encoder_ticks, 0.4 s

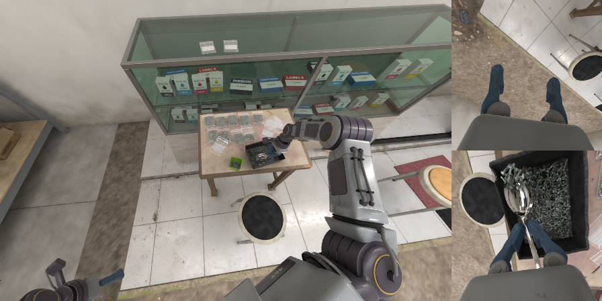R joints 111 38 -11 76 -17 -37 -105, 387 -417 738, 5 29 -96, 97 -26 -3, 5. L joints 156 -4 -30 135 -17 -25 -19, 279 318 902, 0 0 -100, 0 -100 0, 72. Torso joints 410. Base. Head -32 62. Camera 214 -34 1434, 40 -25 -88, -53 -85 0
3308,2482,1917,2915,1857,1622,854,5,3819,2004,1711,3578,1860,1767,1831,72,410,0,0,2048,1683,2754

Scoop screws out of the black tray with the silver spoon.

3282,2658,2033,2803,1734,1419,855,0,3818,2004,1711,3578,1861,1767,1831,72,410,0,0,2048,1683,2754
